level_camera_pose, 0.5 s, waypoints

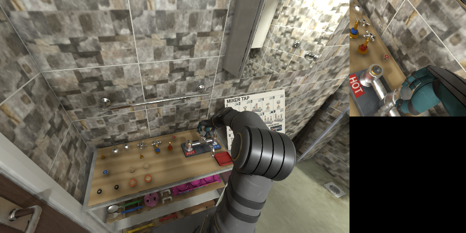R 154 542 523, 0 100 0, -52 0 85, 25, tips 13 21 104, 20 58 105, 5 59 105. Camera 668, 0 63 78, 100 0 0
R539636381500600500448500585025t500500500i500500500m500500500

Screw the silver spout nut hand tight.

R539636381500600500482500598009t503525492i498486496m500488496
